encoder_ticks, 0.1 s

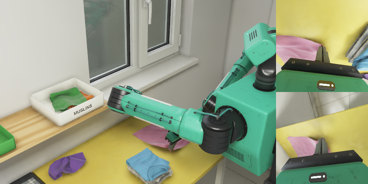R joints 89 42 -126 128 40 -65 14, 459 -179 815, 37 0 -93, -93 0 -37, 1. L joints 92 16 -125 119 54 -66 -64, 452 38 815, 31 0 -95, 0 100 1, 2. Torso joints 649. Base. Camera -458 1077 1907, 65 -58 -49, -67 -75 0
3058,2521,609,3506,2504,1305,2205,1,3092,2229,622,3403,2663,1295,1320,2,649,0,0,2048

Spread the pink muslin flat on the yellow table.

3015,2538,628,3524,2457,1278,2214,3,3079,2223,616,3419,2632,1280,1352,0,651,0,0,2048
